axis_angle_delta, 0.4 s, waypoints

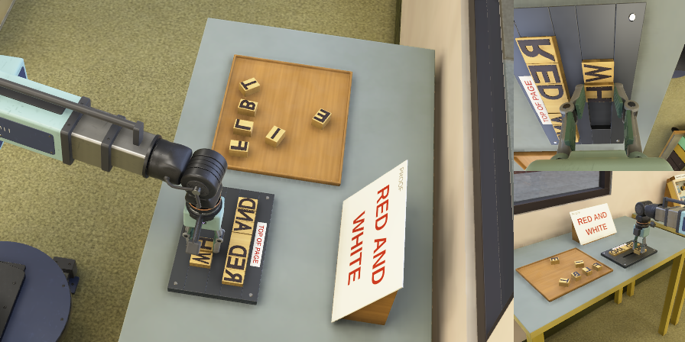R 604 -82 38, 0 0 -100, -100 -1 0, 41. Camera 770 -988 1439, -5 62 -78, 99 15 6

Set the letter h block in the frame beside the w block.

position: 0.0 -0.1 -0.7; rotation: 0.00 0.02 -1.00 0.5; gripper: 5.4
